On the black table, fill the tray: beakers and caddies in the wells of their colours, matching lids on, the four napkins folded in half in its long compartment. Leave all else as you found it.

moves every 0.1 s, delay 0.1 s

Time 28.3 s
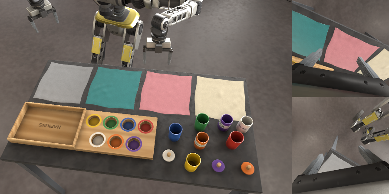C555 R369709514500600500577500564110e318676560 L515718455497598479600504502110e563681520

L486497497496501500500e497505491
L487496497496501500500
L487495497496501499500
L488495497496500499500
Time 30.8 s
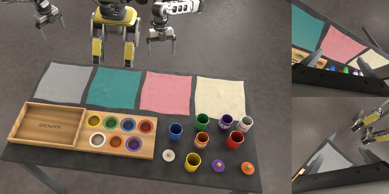C555 R384709499500600500562500579110e325676534 L527712467508593463598500521110e570685535

R501500499499499500500 B500500567
L500500501 B500500571
R500500500500500500500 B500500575
B500500578
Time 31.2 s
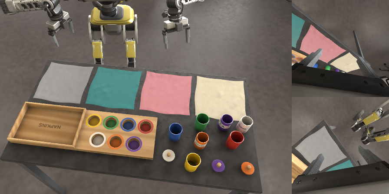C555 R399709489500600500546500589110e333676516 L545712484515593466592500539110e575685555

B500500581
B500500583
B500500584
B500500583
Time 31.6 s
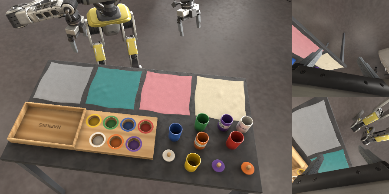C555 R425709479500600500520500598110e356676484 L567712515524593471578500563110e575685596

B500500583
B500500582
B500500580
B500500577
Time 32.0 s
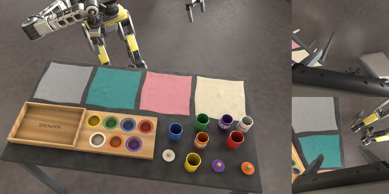C555 R447709477500600500498500600110e375676469 L577712543529593477562500578110e569685620

B500500574
B500500570
B500500566
B500500561
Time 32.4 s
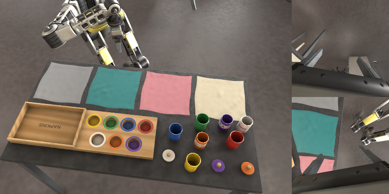C555 R470709481500600500474500597110e407676454 L581712576534593484542500591110e553685652

R499500500 B500500555
B500500548
L500500499 B500500542
B500500535
